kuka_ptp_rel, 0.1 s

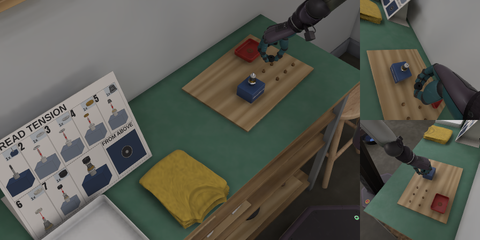R joints 42 54 28 104 48 14 -112, 540 -66 127, 0 0 -100, 79 61 0, 15, tips 15 32 124, 24 63 125, 6 62 125, -10 43 56, -22 42 51. Torso joints 802. Base. Camera -57 991 1186, 45 -46 -76, -72 -69 0

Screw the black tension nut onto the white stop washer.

PTP_REL {A1 -2.39, A2 0.10, A3 -0.33, A4 -0.67, A5 -1.49, A6 1.18, A7 0.48}
GRIP(0.1)
